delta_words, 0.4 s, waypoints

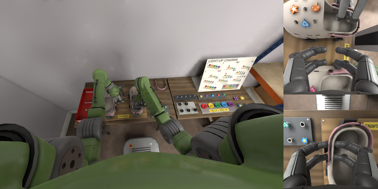R 5 714 309, 1 99 -15, -99 0 -10, 13, tips 18 -12 131, 18 17 130, -18 13 131, -18 -14 130. L -153 670 345, 39 91 -14, 10 -20 -98, 19, tips 18 18 131, 18 -17 131, -18 -17 130, -18 17 130. Base. Head -5 60. Camera 774, 0 87 50, 100 0 0

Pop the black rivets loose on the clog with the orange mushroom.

R right 0 close 13t500514488i500474483m500474481r500526483 L right 31 down 32 near 11 tipnear 1 tipright 2 open 1t500500500i500499500m500500500r500500500 B500500500 E501500
